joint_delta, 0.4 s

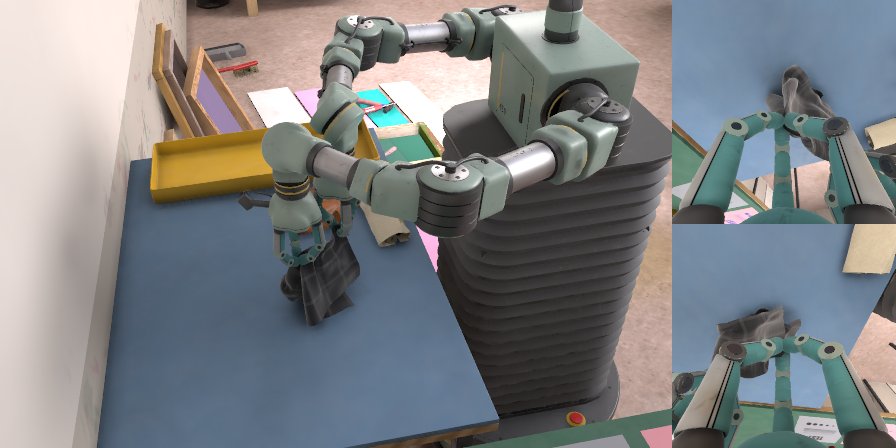R joints 100 -9 -96 70 -112 103 69, 487 140 144, 3 0 -100, -92 38 -3, 0, tips 0 -8 143, 6 2 142, -10 4 144. L joints 98 33 -95 82 -120 110 -70, 576 209 143, 2 0 -100, 13 -99 0, 1, tips 0 9 143, 7 -5 143, -5 -6 143. Torso joints 310. Base. Camera 619 1151 961, -10 -78 -62, -98 16 -5

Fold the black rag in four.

R519530481484506482356499t500509495i489495492m515492490 L500476518468481497600499t500490495i487508491m510509492 B500500500
